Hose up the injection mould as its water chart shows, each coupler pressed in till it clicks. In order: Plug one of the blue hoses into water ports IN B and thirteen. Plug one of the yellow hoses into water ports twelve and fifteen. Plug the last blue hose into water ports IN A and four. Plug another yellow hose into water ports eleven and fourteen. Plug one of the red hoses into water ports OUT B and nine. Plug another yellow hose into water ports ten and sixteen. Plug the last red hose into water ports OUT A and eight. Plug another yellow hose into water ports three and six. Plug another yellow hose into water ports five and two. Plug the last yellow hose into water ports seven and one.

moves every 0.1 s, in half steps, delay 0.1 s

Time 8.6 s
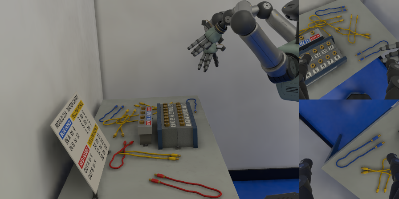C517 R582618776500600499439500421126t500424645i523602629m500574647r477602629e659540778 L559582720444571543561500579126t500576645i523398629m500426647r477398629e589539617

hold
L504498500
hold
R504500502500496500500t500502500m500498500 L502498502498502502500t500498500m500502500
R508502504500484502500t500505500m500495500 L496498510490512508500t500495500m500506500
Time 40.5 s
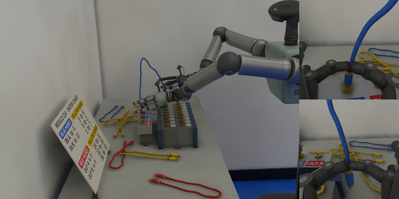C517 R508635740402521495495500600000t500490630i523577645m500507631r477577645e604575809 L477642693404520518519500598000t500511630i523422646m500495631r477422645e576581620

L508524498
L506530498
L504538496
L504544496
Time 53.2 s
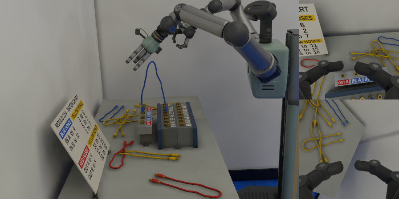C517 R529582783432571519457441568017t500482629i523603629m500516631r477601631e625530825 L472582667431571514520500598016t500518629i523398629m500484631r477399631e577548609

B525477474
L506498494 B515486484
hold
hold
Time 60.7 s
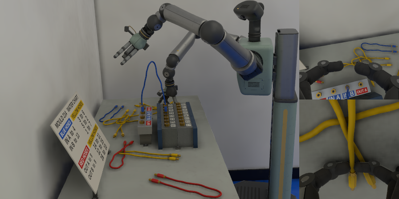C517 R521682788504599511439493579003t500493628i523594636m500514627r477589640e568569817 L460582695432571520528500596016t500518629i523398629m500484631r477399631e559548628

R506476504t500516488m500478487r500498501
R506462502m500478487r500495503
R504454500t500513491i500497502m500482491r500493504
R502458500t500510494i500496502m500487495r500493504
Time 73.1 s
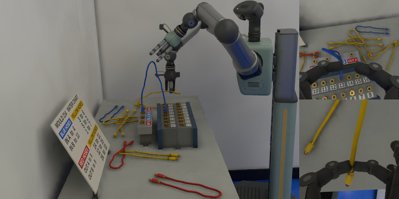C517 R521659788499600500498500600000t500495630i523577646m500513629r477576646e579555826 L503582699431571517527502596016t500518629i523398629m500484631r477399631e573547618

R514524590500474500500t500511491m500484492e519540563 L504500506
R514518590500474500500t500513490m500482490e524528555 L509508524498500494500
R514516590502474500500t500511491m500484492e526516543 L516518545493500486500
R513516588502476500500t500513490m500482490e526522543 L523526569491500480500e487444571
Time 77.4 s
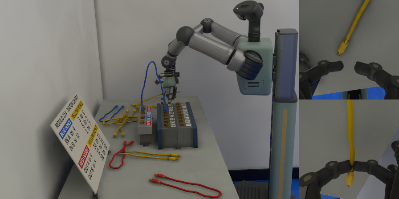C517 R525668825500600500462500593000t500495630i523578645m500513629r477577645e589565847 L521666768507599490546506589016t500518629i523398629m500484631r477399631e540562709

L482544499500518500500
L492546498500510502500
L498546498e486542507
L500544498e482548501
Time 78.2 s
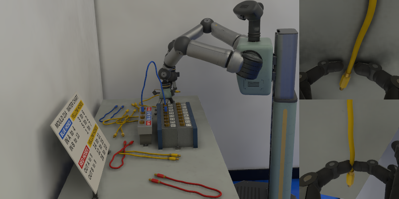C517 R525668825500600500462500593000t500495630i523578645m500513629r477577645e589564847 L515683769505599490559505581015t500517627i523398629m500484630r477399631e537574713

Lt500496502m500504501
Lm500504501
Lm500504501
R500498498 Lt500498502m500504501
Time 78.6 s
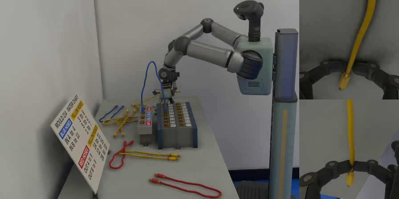C517 R525668825500600500462500593000t500495630i523578645m500513629r477577645e589565847 L516683769505599490559505581008t500513627i523398629m500487630r477400631e537575713

Lm500504501
Lt500498502m500504501
Lt500497501m500505500
Lt500502501m500501500
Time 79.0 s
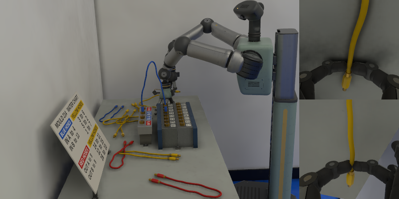C517 R525668825500600500462500593000t500495630i523578645m500513629r477577645e589565847 L515683769505599490559505581005t500512628i523398629m500490630r477400631e537575713

Lt500499500i500501501m500504498r500499499
Lt500497499i500505505m500507497r500501501
L502506496t500496499i500506505m500508496r500505504
Li500506505r500507505
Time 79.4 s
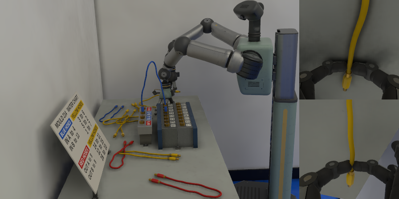C517 R525669825500600500462500593000t500495630i523578645m500513629r477577645e589565847 L515683769505599490559505581004t500512627i523399630m500490630r477401632e537575713

Li500506505r500507505
Li500506505r500507505
Lr500507504
Li500508506r500507504
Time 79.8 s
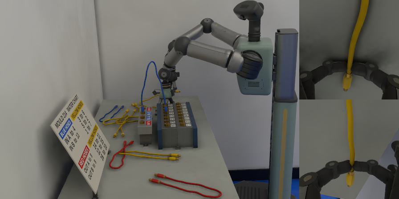C517 R525668825500600500462500593000t500495630i523578645m500513629r477577645e589565847 L515683769505599490559506581004t500512627i523402633m500490630r477408637e537575714

Li500508506r500507504
Li500508506r500507504
Lm500509496
R502484498500502502500 L504486498504498500500t500491496i500505504m500516491
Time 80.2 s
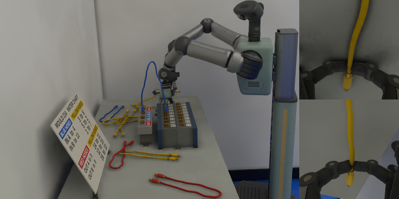C517 R525668825500600500462500593000t500495630i523578645m500513629r477577645e589565847 L515683769504599489559507581004t500512627i523404635m500491630r477410639e537575714

R502466496500508504500 L504456500506496502500t500486491m500524482r500506504
R504444494500512504500 L502420500510494506500t500484489i500503502m500526479r500506503
R506430494500516506500 L502396500512492510500t500484490i500502501r500505502
R506420492500518508500 L502382500512490512500m500525480
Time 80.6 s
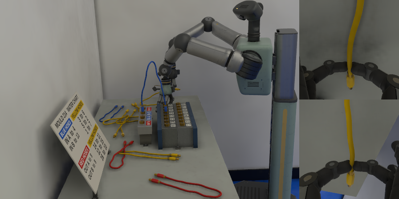C517 R525662825498600500467499594000t500495630i523578645m500513629r477577645e592562848 L515674769502600492557505582001t500511627i523410639m500492629r477417643e537568709

R506420492500520506500 L502378500510490512500t500486492m500523484r500504502
R504414494502524508500 L500376504510488512500t500489494i500499499m500519488r500505502
R504406492502528510500 L498380504508486512500t500492496i500499499m500514492r500506502
R506398490500532512500 L500380504506484512500t500492496i500497498r500502501
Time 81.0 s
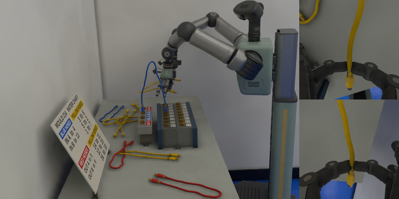C517 R526645824492600501482497598000t500495630i523578645m500513629r477577645e598555849 L515649770493600501550503587001t500511628i523415643m500492630r477422645e541553700

R508396490501534514500t500510492m500487493 L500382504506484512500m500513492r500499500
R508412490501532526500 L500402506511484524500
R508434488506530540500t500511492m500486493e559484522 L502430504515484537500i500495497
R508452490508528552500t500512491m500484491e565496529 L504452502520484547500i500495497m500515491r500499500
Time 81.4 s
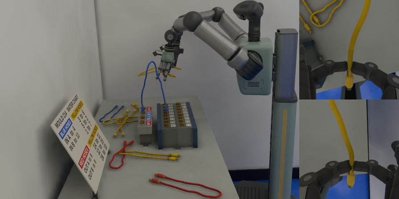C517 R526624822480598505507496600000t500495630i523578645m500513629r477577645e608548850 L514624772480598506539503592002t500511628i523416643m500492631r477424646e549542696

R504462488508524558500t500510493i500499500m500488494e559506532 L500462500524486553500m500514492
R491454486506518556500e543506520 L486454495522492553500
R473436485508510550500e524496505 L469436487518496547500e531468477
R459424486510504546500i500501500e510488494 L455424478516498543500e529470471
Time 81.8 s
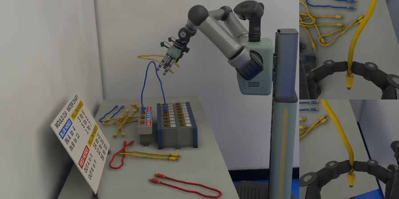C517 R526614820445582516526499597000t500495630i523577645m500513629r477577645e620547855 L512614773445582516529501596002t500511628i523412641m500492631r477423646e554535689

R453418486512500542500t500510492e500484488 L449420474514498539500e521476467
R451416486511500538500t500512490m500485491e495484486 L449418474511500538500t500491495m500515491e517482467
R451414488511500538500t500511492i500499500m500486493e491486484 L449416476511500538500m500514491e515486469
R453418488511500538500t500512491m500485492e489488484 L449418476511500538500t500490494m500516490e511490470
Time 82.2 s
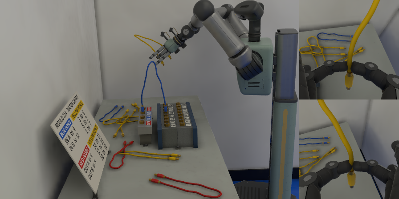C517 R515596818423559522528500596000t500495630i523578645m500513629r477577645e621544853 L501596768423559523528500596002t500511629i523412641m500492631r477423646e560529682

R451416488511500538500t500514489m500482489e485488485 L447416476511500538500t500491495m500514491e509492472
R456422490511500536500t500515487i500501500m500480487e483492485 L451422476511500536500t500490494m500516490
R460428490511500534500t500517486m500477485e483494487 L455428478511500534500t500488493m500518488
R468442491509500528500t500518484m500475483 L465442481509500528500t500486491m500521485
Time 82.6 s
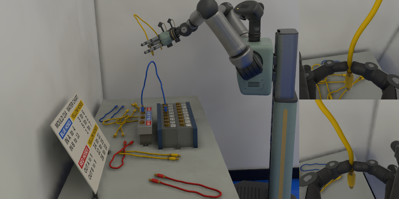C517 R505578816410535526528500596000t500496630i523577645m500513629r477577645e619541850 L490578763410535526528500596002t500511629i523412641m500492630r477423646e562527676

R478458493505500520500 L475458487507500520500t500485490m500523483
R488476496502500512500 L488476492504500512500t500483488m500525480
R498490498t500516486i500499500m500478486 L498488498m500527479
Rt500513489i500497501m500482490r500497501 L502496498t500484489m500524482
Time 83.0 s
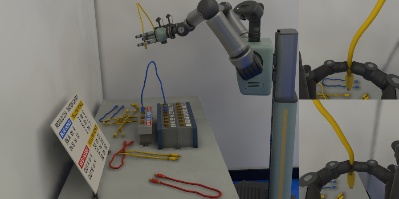C517 R499568815406520528528500596000t500496630i523578645m500512629r477577645e617540848 L483569761406519528528500596001t500511628i523412641m500492630r477423646e562527672

Rt500510492i500496501m500487494r500496502 Lt500488492i500501501m500519487r500502500
R502498498t500509493i500499500m500488495r500498501 L502500498t500491495i500502501m500514492r500502501
Ri500501500r500501500 Lt500492495i500501500
Rm500488494
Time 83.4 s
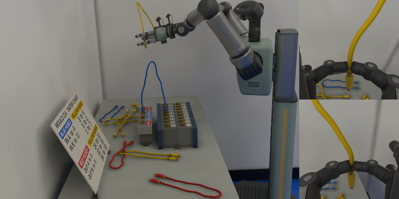C517 R499568815406519528528500596000t500495630i523574646m500513629r477574646e617540848 L483568761406519528528500596002t500511629i523413641m500492630r477424646e562527672

Ri500502499r500502499 Li500502501r500499499
Li500504502
B494501504
Rr500501500 Li500503502 B483503513
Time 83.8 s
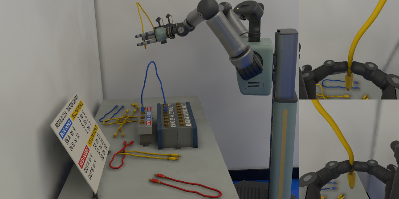C517 R499568815406519528528500596000t500495630i523576645m500513629r477576645e617540848 L483569761406519528528500596002t500511629i523415642m500492631r477424646e562527672

Li500503501 B469506524
Lr500499500 B456508534
Li500501500 B446509541
Li500503501 B442509544
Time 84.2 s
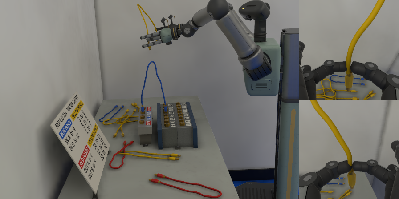C517 R504569800404519521522500598000t500495630i523577645m500513629r477578645e620540840 L492569745404519521522500598002t500511629i523420644m500492631r477423645e578527661

B440509545
Li500502501 B444509543
B450508539
B460507532
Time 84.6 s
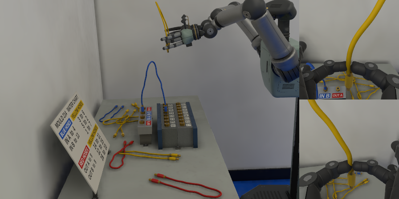C517 R520568770402519508509500600000t500495630i523577645m500513629r477578645e629540826 L516568713402519509509500600002t500511629i523422645m500492631r477422645e610527643

Lt500491495 B472505522
B486502511
hold
hold
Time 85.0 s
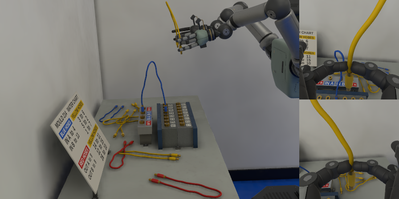C517 R530568755402519502502500600000t500495630i523577645m500513629r477577645e633541818 L529568698402519502502500600002t500511629i523422645m500492631r477422645e628527635

hold
hold
hold
hold
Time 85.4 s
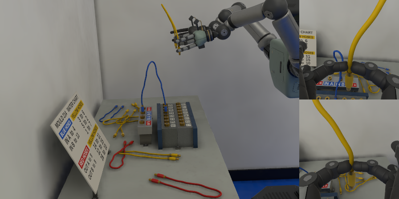C517 R528569756402519501502500600000t500495631i523577645m500513629r477577645e633540819 L527569700402519502502500600002t500511629i523422645m500492631r477422645e628527635

hold
hold
R502498500
R504496498 L504496498
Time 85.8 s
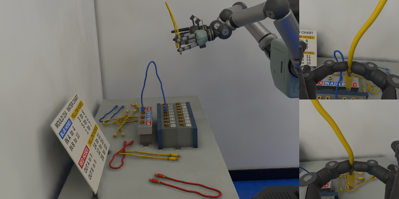C517 R529568756402519501502500600000t500495630i523577645m500513629r477577645e633540819 L528569699402519502502500600002t500511629i523422645m500492631r477422645e628527635

hold
hold
hold
hold
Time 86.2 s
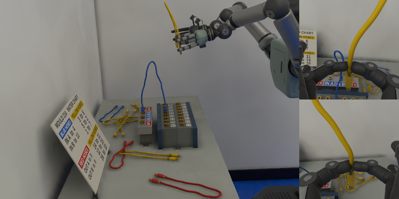C517 R529568755402519501502500600000t500495630i523577645m500513629r477577645e634540819 L528568699402519502502500600002t500511629i523422645m500492631r477422645e628527635

R500522490 L496522490500502500500
R495548480 L489548478500504500500
R489572468 L481572465500506498500
R486586461500502500500 L474584457500508498500
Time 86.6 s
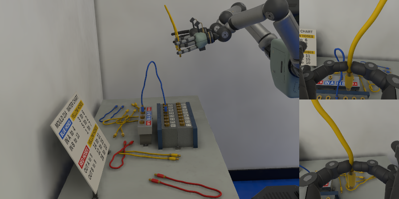C517 R528573754402519502502500600000t500495630i523577645m500513629r477577645e631541817 L527573697402519503503500600002t500511629i523422645m500492631r477422645e626529632

R488594458e440514444 L474594455500510498500t500490494m500515490
R488600458e438520440 L476598453502512500500t500488493m500518488e459578420
R488600458500500498500 L476598455502512500500t500487491m500520485e456602404
R486602459 L474600455500510498500t500485490m500523483e466612403
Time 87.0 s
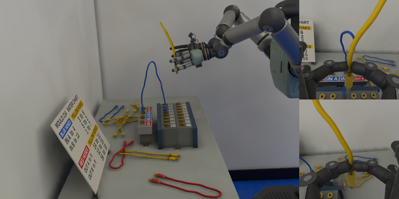C517 R525594746402519503503500600000t500495630i523577645m500513629r477577645e618544806 L521593688403520510510500600002t500511629i523422645m500492631r477422645e618541619

R484600461500502500500 L470596457500510500500t500484489m500525481e477614413
R483594467500502500500 L469590463500510500500t500482487m500527478e485614427
R481582475 L469578473e486592455
R475572485 L469568485500506502500
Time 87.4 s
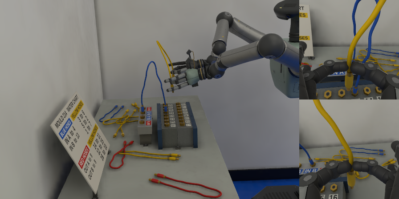C517 R520616737402520504504500600000t500495630i523577645m500513629r477577645e605554792 L514615679404522516516500599001t500511629i523422645m500492630r477422645e613564601

R470560495 L466558499m500527479
R464556503t500511492m500487493 L462556508
R466546503t500513490i500501500m500484491e484530495 L464546509t500484489i500501500m500525481r500501500
R474534503t500514489m500481489e486532505 L472534507t500483488m500526480
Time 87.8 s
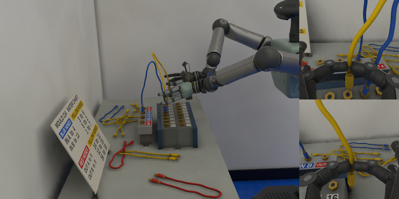C517 R513630735402520504504500600000t500495631i523577645m500513629r477577645e599562787 L506629677404521518518500598001t500510629i523422645m500492630r477422645e609574601

R490518502t500516487m500479487e492522506 L488516504t500484489m500525481
R500502502t500517485m500477484e498506502 Lt500487492i500502501m500521486r500502501
Rt500514488i500498501m500481489r500499500e500500498 L504496502t500490494i500503502m500516490r500503501
Rt500511491i500496502m500486493r500497501 Lt500492495i500502501m500514492r500502501
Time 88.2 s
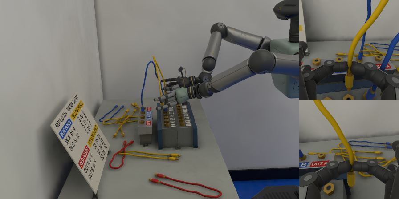C517 R509635735402521504504500600000t500496630i523578645m500512629r477577645e597567788 L502634678404521518519500598001t500511629i523424645m500492630r477424646e606577604

Rt500510492i500498501m500488494r500498501 Li500499500r500499500
Rr500501500 Li500498499r500498499
R502500502i500501499 L502498504r500498499
hold
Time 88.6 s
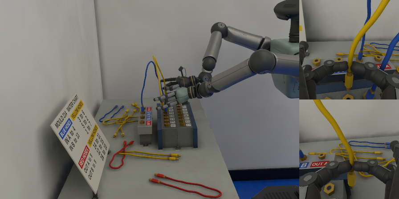C517 R509635735402521504504500600000t500496630i523576646m500513629r477576646e598566788 L502634678404521518519500598002t500511629i523424646m500492631r477424646e606577604

R504498502i500502499 Li500499499
R504498502
hold
hold
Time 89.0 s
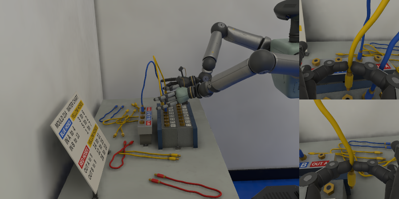C517 R509635735402521504504500600000t500496630i523577645m500513629r477577646e598566788 L502634678404521518519500598002t500511629i523423645m500492631r477423645e605577604

L512504500
L522508497
L522510497
L516510497
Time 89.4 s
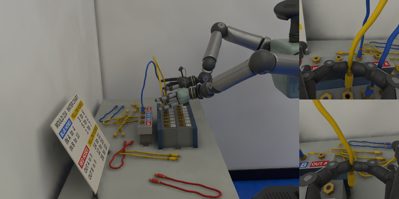C517 R509635735402521504504500600000t500496630i523578645m500513629r477577646e598566788 L504635678404521518519500598002t500511629i523423645m500492631r477423645e606577603

L508514502r500499500
L500512502
L498510502
L498508502
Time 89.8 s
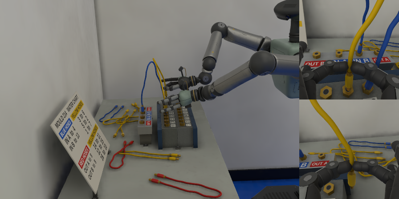C517 R509635735402521504504500600000t500496630i523578645m500513629r477577646e598566788 L506638678404521518519500598002t500511629i523423645m500492631r477422645e606578603

L498508502
L498510502
L500508502
L504510502
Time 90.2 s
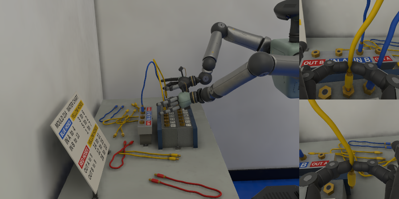C517 R509635735402521504504500600000t500496630i523578645m500513629r477577646e598566788 L505641678404521518519500598002t500511629i523423645m500492631r477422645e604580604

L510510502t500489493m500517489
L514512501t500487492m500520487
L512510500t500486490m500522484
Lt500484489m500524482
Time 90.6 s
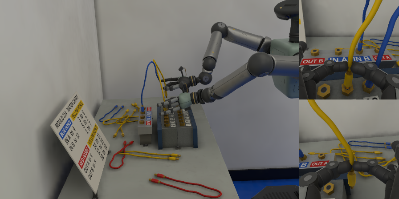C517 R509635735402521504504500600000t500496630i523578645m500513629r477577646e598566788 L506641678404520518519500598001t500511629i523423645m500492631r477422645e604580604

Lt500483487m500526479
Lt500482487m500527478
hold
L506512500
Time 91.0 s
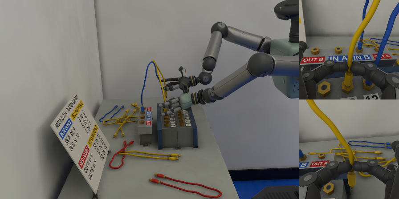C517 R509635735402521504504500600000t500496630i523578645m500513629r477577646e598566788 L506642678404521518519500598001t500510629i523423645m500492630r477422645e604580604

L508518498
L506524500
L504528500
L504534500
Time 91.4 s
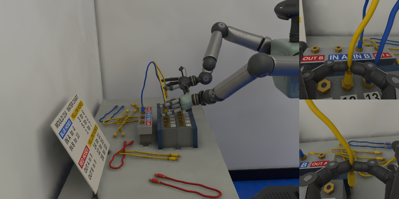C517 R510635735402520504504500600000t500496630i523578645m500513629r477577646e598566788 L507643678404520518519500598001t500510628i523423645m500492630r477422645e604581605

L504540498
hold
Lm500527479
L504530498
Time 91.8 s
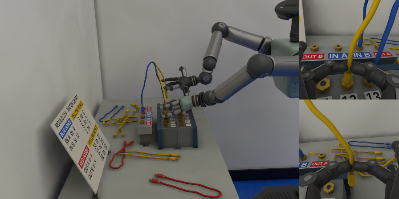C517 R510635735402520504504500600000t500496630i523578645m500513629r477577646e597566788 L507645678404519518518499598001t500510628i523423645m500492630r477422645e603582605

hold
hold
L504514498t500483488i500499500m500527480
L504500498t500488492i500493497m500520486r500494497
L504500498t500498498i500486492m500506496r500483490
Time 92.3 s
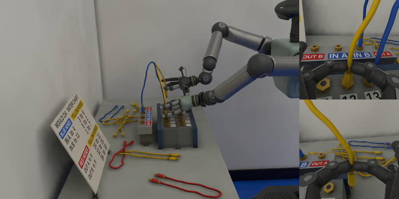C517 R510635735402520504504500600000t500496630i523578645m500513629r477577646e597566788 L507644678404520518518500598001t500510628i523423645m500492630r477422645e603582605

L506502500t500505500i500484490m500495500r500483489
L522502497t500505500i500486491m500493500r500487491
L536500495500500496500t500502501i500490493m500496501r500489492
L540486492498500490500t500503501i500493495m500496501r500493495
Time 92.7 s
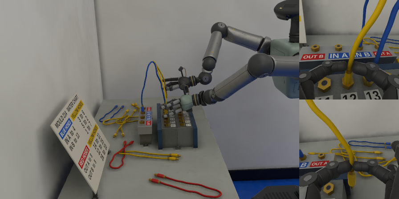C517 R509635735402521504504500600000t500496630i523578645m500513629r477577646e598566788 L508644678404521518519500598008t500514628i523406636m500489630r477406635e605581604

L540474492495500482500t500504500i500494496m500496500r500495496
L542466494495500476500t500503500m500497500e529468475
R504496498 L544458492495500472500e525460485
R507486482 L541448484495498472500e528448491
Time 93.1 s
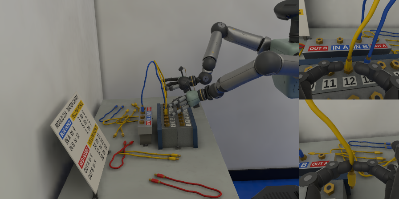C517 R509635735402521504504500600000t500496630i523578645m500513629r477577646e598566788 L517640676407533518519500598016t500517629i523398629m500484630r477398630e611576598

R510472458 L537440477495496474500i500498498e528448495
R515458435500498500500 L537424469495494480500e534446493
R515452421 L536410459497490484500
R507460420500498500500 L534400455498490488500
